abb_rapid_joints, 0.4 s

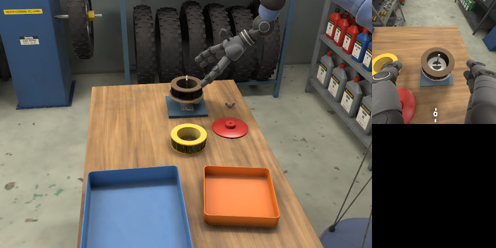R joints 132 67 -127 135 -69 -35 -106, 725 -424 169, 73 -17 -66, -22 -98 0, 152, tips 0 -89 177, 15 88 178, -15 87 178. Torso joints 539. Camera 1123 792 805, -22 -80 -56, -97 25 3
MoveAbsJ [131.8,66.6,-126.8,134.7,-68.8,-35.0,-105.9], vmax, fine, tool0;
g_MoveTo 152.3;
Set_thumb [0.0,-89.0,176.7];
Set_index [15.2,87.8,178.3];
Set_middle [-15.2,87.3,178.1];
Set_torso [538.6];

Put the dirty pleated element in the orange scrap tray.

MoveAbsJ [127.8,69.9,-123.6,134.4,-67.6,-40.3,-109.4], vmax, fine, tool0;
Set_thumb [0.0,-89.3,176.6];
Set_index [15.2,86.9,178.5];
Set_middle [-15.2,87.4,177.7];
